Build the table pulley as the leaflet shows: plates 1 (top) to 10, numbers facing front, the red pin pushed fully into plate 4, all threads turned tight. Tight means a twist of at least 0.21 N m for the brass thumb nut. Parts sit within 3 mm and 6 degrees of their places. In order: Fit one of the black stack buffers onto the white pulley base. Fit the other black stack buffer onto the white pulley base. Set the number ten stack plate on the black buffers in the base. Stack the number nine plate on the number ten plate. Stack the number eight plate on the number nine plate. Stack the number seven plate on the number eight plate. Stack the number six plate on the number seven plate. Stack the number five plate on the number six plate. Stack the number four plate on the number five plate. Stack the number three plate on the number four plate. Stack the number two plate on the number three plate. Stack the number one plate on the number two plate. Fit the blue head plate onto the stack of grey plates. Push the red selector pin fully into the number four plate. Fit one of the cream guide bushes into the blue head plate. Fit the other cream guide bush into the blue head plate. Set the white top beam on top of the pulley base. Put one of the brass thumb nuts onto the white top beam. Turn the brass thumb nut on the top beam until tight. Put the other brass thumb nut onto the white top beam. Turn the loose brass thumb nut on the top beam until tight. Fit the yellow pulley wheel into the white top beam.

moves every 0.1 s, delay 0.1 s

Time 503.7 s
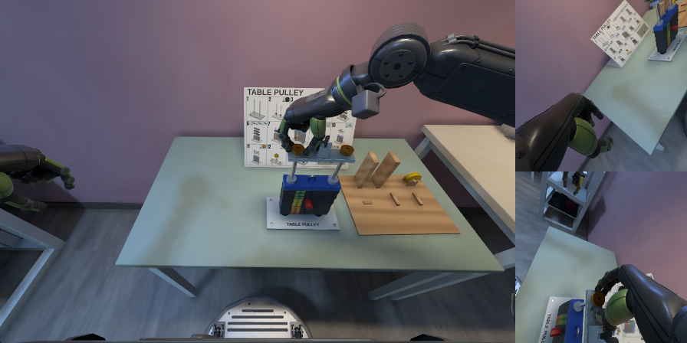C548 R524573333501600499418501557024t515525624i523565625m506564625r490541566l478539560e613534289 L402576305500600500458500409024t515480625i515426625m506457574r490460566l479461560e374532211 E500549

R501500499500545500500t502522494i499493498m499492496r500500497l501500497
R500499500500546500500t504530489i498489496m499487494e482475507
R500499500500548501500t504528490r500500497l501500497
R500499500500550500500t504528490i498488496m500486494r500500497l501501497
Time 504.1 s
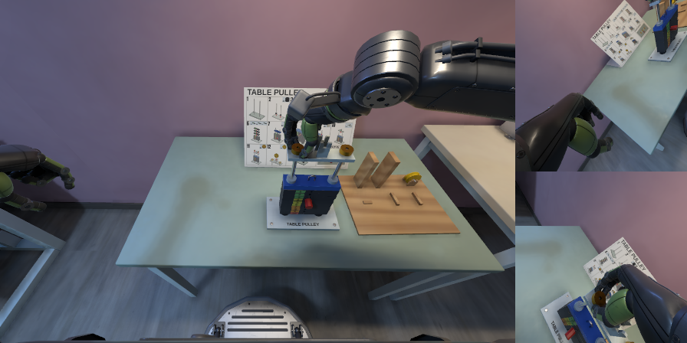C548 R524573332501600499473501596020t514529624i523564625m506564625r490540563l479539557e606524291 L402576305500600500458500409024t515480625i515426625m506457574r490460566l479461560e374532211 E500549

R500499501500553500500t504526491e456472519
R500499501500554500500t503525492i499489497m499487495r500500497l500500498
R500499500500549500500t502514496i499495498m499493497r500500499
R500499500500539499500t501502500i499500500m500499500r500500501l500500501e462481508
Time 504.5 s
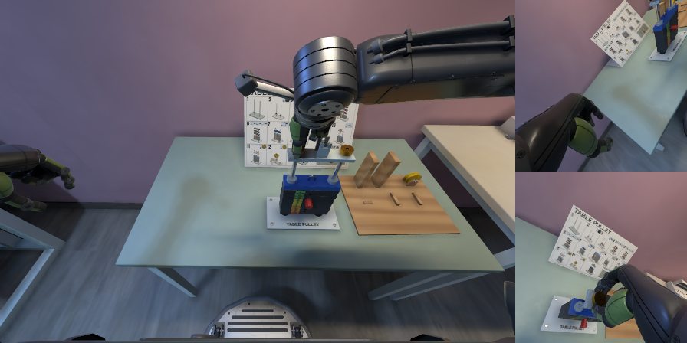C548 R524573333500600500546500589020t513528624i524563625m506564625r490540560l479540554e588515299 L402576305500600500458500409024t515480625i515426625m506457574r490460566l479461560e374532211 E500549

R501499500500521499500t501498500i500503500m500502500e476481499
R501499500500497500500t501496500i500504500m500504500
R501500499499475500500i500504500
R502500499499458500500i500502500
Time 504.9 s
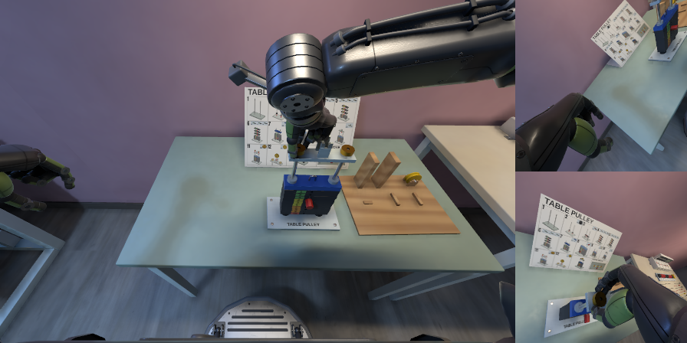C548 R524573333501600500547500588028t514525624i523567625m506568625r490540562l479540555e588511298 L402576305501600500458500409024t515480625i515426625m506457574r490460566l479461560e375532211 E500549

R502500500499449500500i500502500m500502500r500500502l500500502
R502499500500446500500t501499500l500499502
R501499499500448500500i501502500r500500502l500499503
R500499499500451501500m500501500r500500502l500500502e532525484
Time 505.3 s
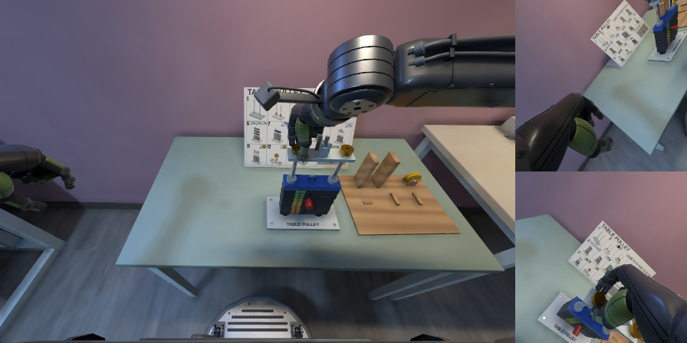C548 R524573333502600499482501598030t514524624i523569625m506570625r490540563l478539557e602520293 L402576305500600500458500409024t515480625i515426625m506457574r490460566l479461560e374532211 E500549

R500499500500453501500r500500502
R501499501500454501500r500500502l501500501
R502500501500455501500t500501500m500498500
R502500501500461501500t500504500i500497500m500495500
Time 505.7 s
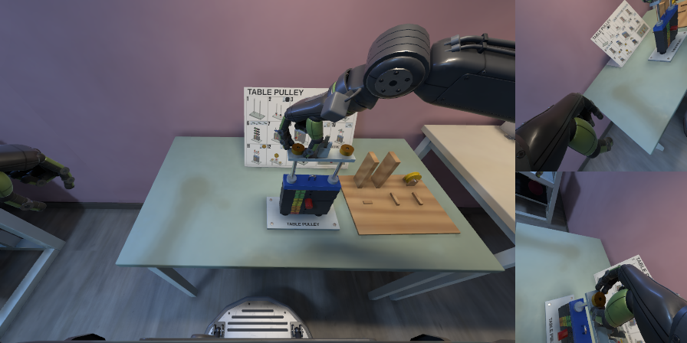C548 R524573332501600499418501557031t515524624i524570625m506570625r490540566l479539559e613532289 L402576305500600500458500409024t515480625i515426625m506457574r490460566l479461560e374532211 E500549

R501499500500469500500
R500499500500479500500m500495500
Rt500498500i500497500
hold
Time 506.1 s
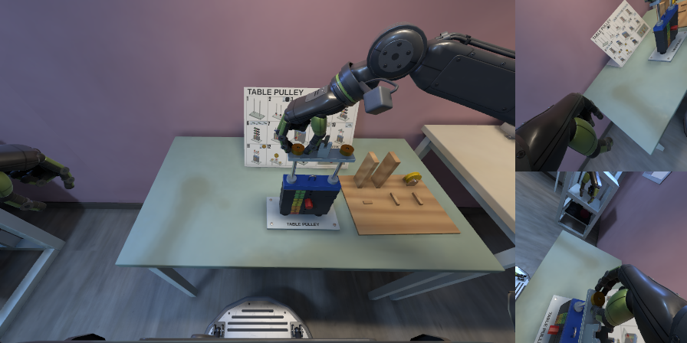C548 R524572333501600499404501528025t515525624i524566625m506564625r490540566l479539559e612536291 L402576305500600500458500409024t515480625i515426625m506457574r490460566l479461560e374532211 E500549

Ri500497501m500499500
Rt500503500i499501501
R502499499500508500500t500501500i500500501
R502500499500519500500t500505500i500498500
R501500499501530500500t501506499i500495499m500497499
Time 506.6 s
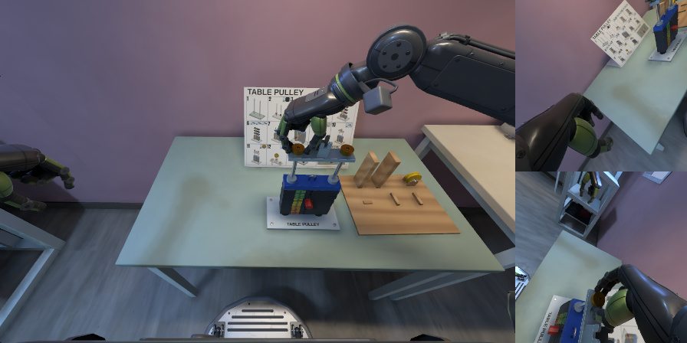C548 R524572333501600499407501537024t515525624i524565626m506564625r490540566l479539559e613535289 L402576305500600500458500409024t515480625i515426625m506457574r490460566l479461560e374532211 E500549

R500499499500539500500t501513497i499492498m500494498r500500497l500500498
R500499499500544500500t503518495i498491497m500491496
R500499499500546500500i498491497m500491496r500500497l501500497
R500499499500547500500t504520495i498489497m499489496r500500497l501501497e478474510
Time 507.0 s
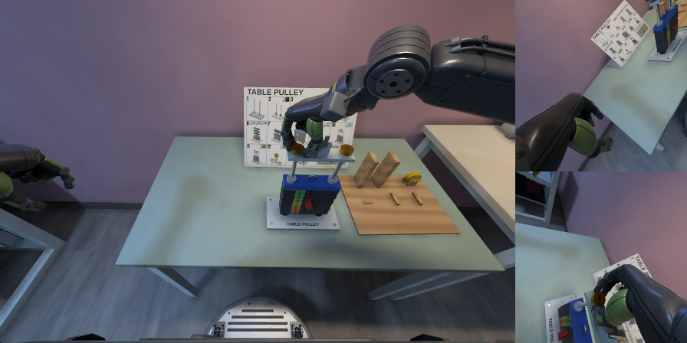C548 R524573333501600499442501582021t513527624i524563625m506563625r490540564l479539558e610527289 L402576305500600500458500409024t515480625i515426625m506457574r490460566l479461560e374532211 E500549

R499499499500550500500t504520494r500500497
R499499499500552500500r500500497l500500498e459471518
R499499500500553500500t504517495i499491497m500492497r500500497l500500498
R499499500500552499500t503512497i499494498m500494498
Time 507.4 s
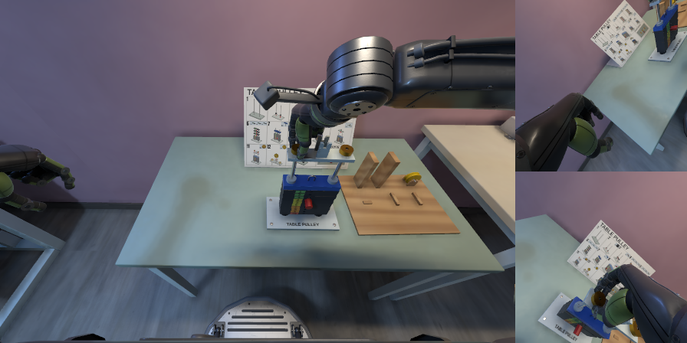C548 R524573332500600499513501599020t513528624i523563626m505562625r490540560l479540555e595516296 L402576305500600500458500409024t515480625i515426625m506457574r490460566l479461560e374532211 E500549

R499499500500543499500t501504499i500498499m500498499r500500501l500501500e458485514
R499499500500529500500t500499500i500501500m500501500l500500501e470484504
R500499500500506500500t501497500i500503500m500503500e490486495
R500499499499483500500t501496500i500505500m500504500
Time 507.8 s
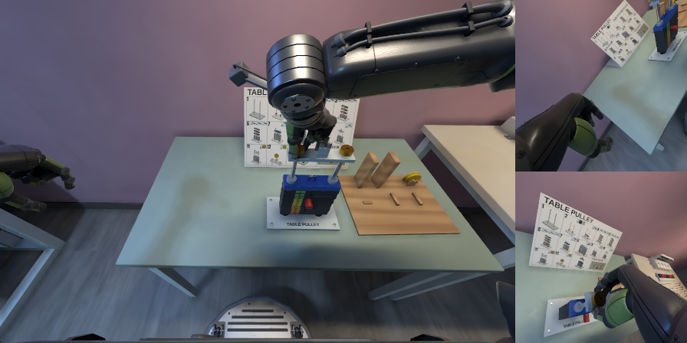C548 R524573333501600500561500579022t512526624i524563626m505564626r490540560l479540554e584511299 L402576305500600500458500409024t515480625i515426625m506457574r490460566l479461560e374532211 E500549

R501500499499464500500t502495500i500507500m500506499r500500502l500500502
R502500500500452500500t502499500i500505500m501506499r500501503l500500503
R502500499500447500500m501504500r500501503
R502499499500447500500m501501500r500500502
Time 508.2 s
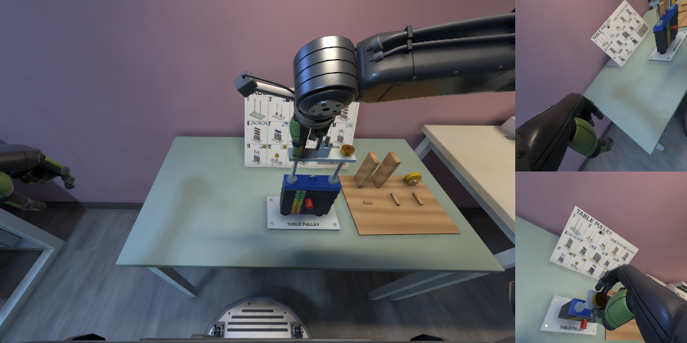C548 R524573333501600500520500598033t514522624i524570626m506570625r490540562l478540556e595514295 L402576305500600500458500409024t515480625i515426625m506457574r490460566l479461560e375532211 E500549

R501499500500450500500r500500502l500500502
R501499500500452500500m500499500
R501500500500454501500r500500502e519522491
R501500500500455501500
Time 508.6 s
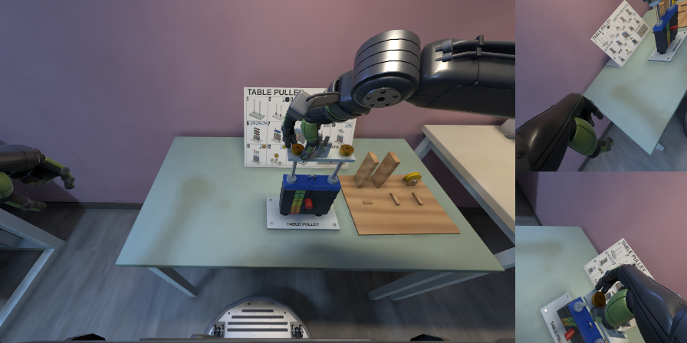C548 R524573332502600500440501580033t515523624i524571626m506571625r490541565l478540559e612528288 L402576305501600500458500409024t515480625i515426625m506457574r490460566l479461560e374532211 E500549

R501499501500458500500t500504500i500494500m500495500l501499501e503527507
R501499501500465500500
R501500500500478500500i500494500m500495500
R501500500500501500500t500501500i500496500m500496500
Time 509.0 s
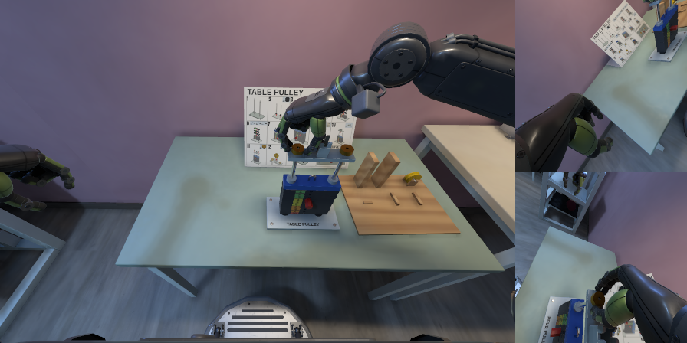C548 R524572333501600500408501539026t515525624i524566626m506567625r491540566l479539560e612536290 L402576305500600500458500409024t515480625i515426625m506457574r490460566l479461560e374532211 E500549

R501500499500522500500t501508499i499496499m500497499r500500499l500500499
R501499499500537500500t502519495i499491497m499493497r500500497l500500497
R501499499500544500500t504528490i498487495m499490495
R500499499500546501500t504524492r499500497l501500497e489474501
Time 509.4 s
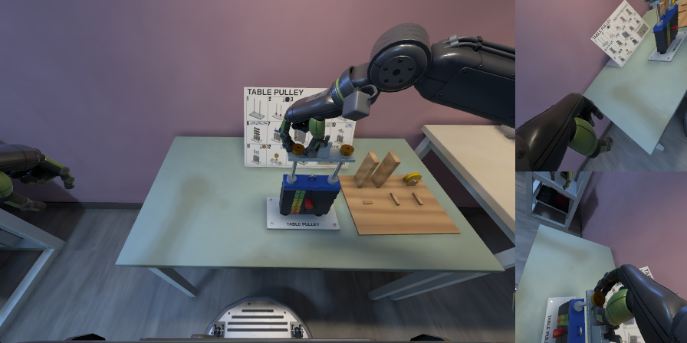C548 R524573333501600499425501567020t514528624i524564625m506563624r491540564l479539558e612532289 L402576305500600500458500409024t515480625i515426625m506457574r490460566l479461560e374532211 E500549

R499499500501547500500i498486496m500490497r499500497l501501497
R499499500500549500500t505521493i498487496
R499499500500551500500t505520494i498488496m500492497r500500497l500500498
R499499500500554500500t506517495i498490497m500493497r500501497l500500498
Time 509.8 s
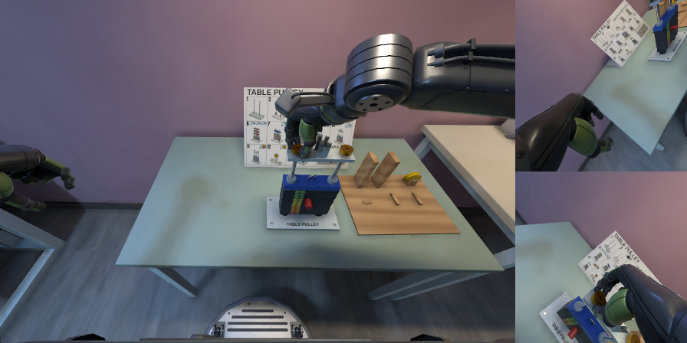C548 R524573333500600499487501599019t513529624i524563625m506563625r490540561l479540555e601521294 L402576305500600500458500409024t515480625i515426625m506457574r490460566l479461560e374532211 E500549

R499499500500554499500t505514496i498492498m500495498r500500498e449476519
R499499500500546499500t502506498i499496499m500498499r500501500
R499499500500534499500t499500500i501500500m500501500r500500502l500500501e464480505
R499499500500513500500t500498500i501502500m500502500
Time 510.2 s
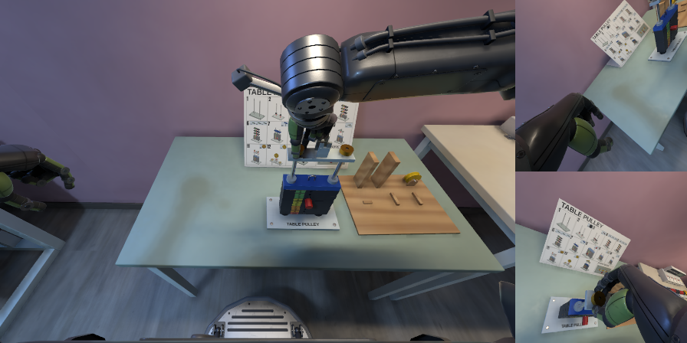C548 R524573332500600500550500586020t513528624i524564626m506563625r490540559l479540553e587515299 L402576305500600500458500409024t515480625i515426625m506457574r490460566l479461560e374532211 E500549

R500499500500490500500t501496500i500505500m500504500e505495494
R501500500500469500500t503495500i499507500m500505500r500500502l501500502
R502500500500455500500t503496500i499505500m500505500
R502500499499448500500t502499500m500503500r500500503l500500502
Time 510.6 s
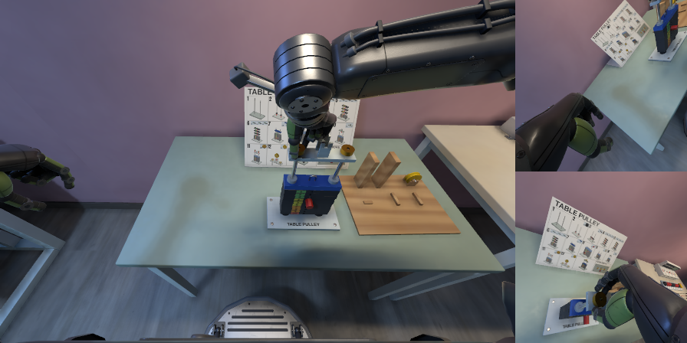C548 R524572333501600500543500590029t512524624i524568626m506568625r490541561l478539555e589512297 L402576305501600500458500409024t515480625i515426625m506457574r490460566l479461560e375532211 E500549

R502499499500446500500l500500502
R501499500500449500500r500500502
R501499500500451500500r500500502l500500502
R501499500500453501500
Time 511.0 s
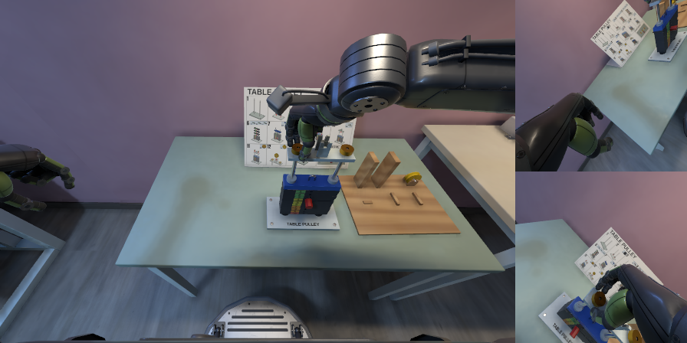C548 R524573332502600499459501591033t514523624i523571626m506571625r490541564l479539557e609526290 L402576305500600500458500409024t515480625i515426625m506457574r490460566l479461560e374532211 E500549

R501499500500455501500l500500502
R501499501500456500500t501503501i500494500m500496501r500500501
R501500501501462500500
R501500500501472501500t501504500i500494499m500495500
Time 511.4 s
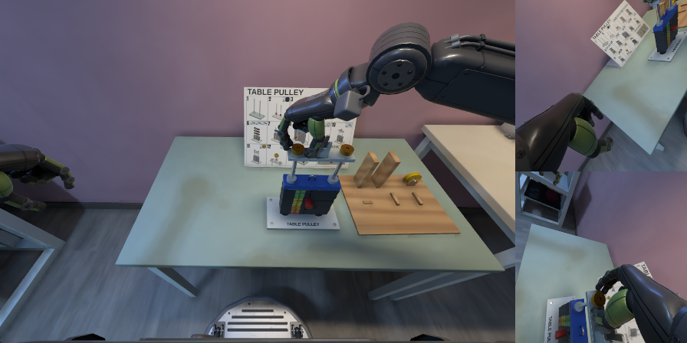C548 R524572332501600499416502554031t514523624i523570626m506570625r490540566l478539559e613533289 L402576305500600500458500409024t515480625i515426625m506457574r490460566l479461560e374532211 E500549

R501500500500495501500t500505500i500496500m500495500
R501499500500517500500t500506499i500497499m500497499
R501499499500532499500t501516496i499492498m500493497r500500498l501500498
R501500499500541500500t503525491i498487496m500490495r500500497
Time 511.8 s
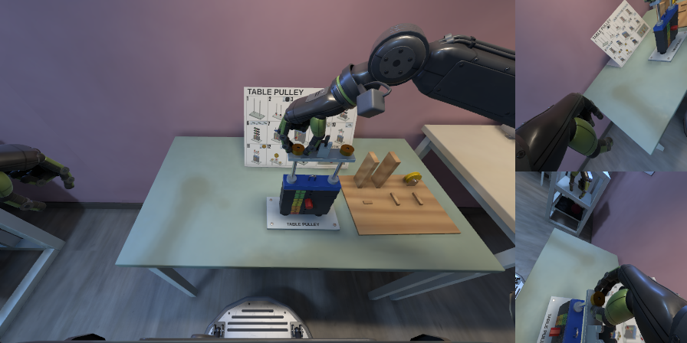C548 R524573333501600500413501550022t514527625i524564626m506564625r490540566l478539560e613534289 L402576305500600500458500409024t515480625i515426625m506457574r490460566l479461560e374532211 E500549

R500499499500545500500t504523492i498488496m500491496l501500497e492477500
R499499499500546500500t505521493i498488496r500500497
R499499500500547500500t505518494m499492497r500500497l501500498
R499499500500551500500t505517495i499490497m499493498r500500497l501500498e465471516
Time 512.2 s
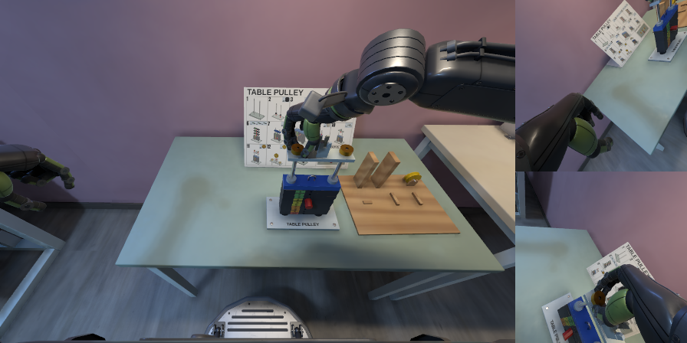C548 R524573332501600499454501589019t513529624i524563625m506563624r490540563l479539557e609527290 L401576305500600500458500409024t515480625i515426625m506457574r490460566l479461560e374532211 E500549

R499499500501553500500t506516495m500494498r500500497l500500498
R499499500501554499500t506516496i499491498l500500498
R499499500500550499500t504509498i499495499m500497499l500500499e452480517
R499499500500540499500t500502500i499499500m499499500r500500501l500500501
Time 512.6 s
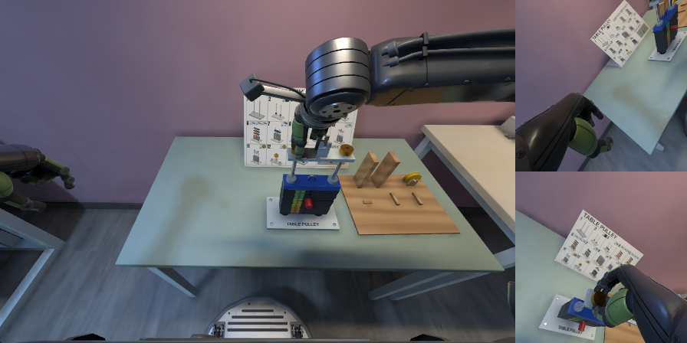C548 R524573333500600500529500596020t513528624i524563625m506562625r490540560l479539554e593516297 L402576305500600500458500409024t515480625i515426625m506457574r490460566l479461560e374532211 E500549

R499499500500522500500t500499500i500502500m499502500e475485502
R499499500499499500500t500497500i500504500m500503500e496488494
R500499500499477500500t502496500i500505500m500504500e517498491
R502500499499459500500
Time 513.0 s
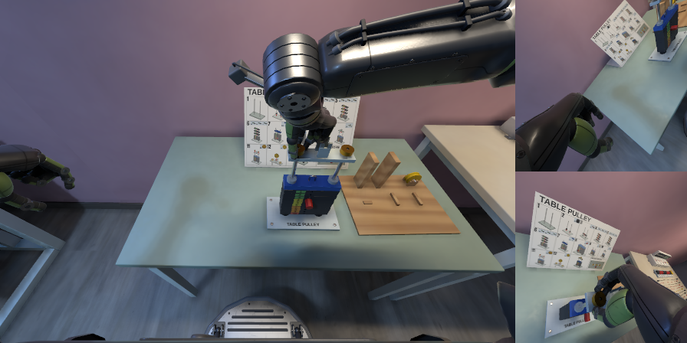C548 R524573333501600500554500584026t512526624i524566626m505566625r490540561l479539555e587511297 L402576305501600500458500409024t515480625i515426625m506457574r490460566l479461560e375532211 E500549

R502500499500450500500
R502500500500448500500m500501499
R501499500500448500500t501500500i500501500m501502500r500500502l500500502
R501499500500450500500
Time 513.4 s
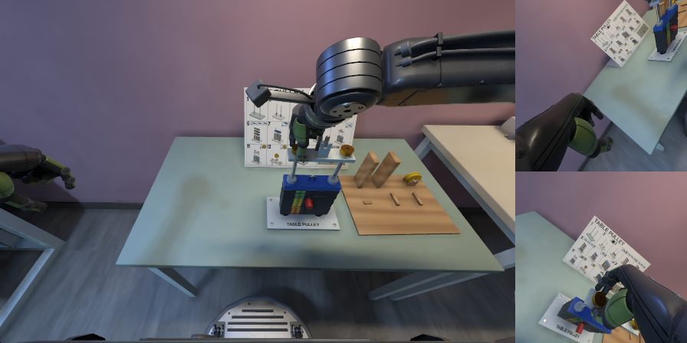C548 R524573333501600499484501599030t513523624i524569626m505568625r490540561l479539555e605522291 L402576305500600500458500409024t515480625i515426625m506457574r490460566l479461560e374532211 E500549

R501499500500452501500t501500500
R502499500500454501500t501500500r500500502l500500502
R502499501500455501500t501501500i500498499m500499500r500500503l500500503
R501500501500460501500t501505500i500494499m500496500
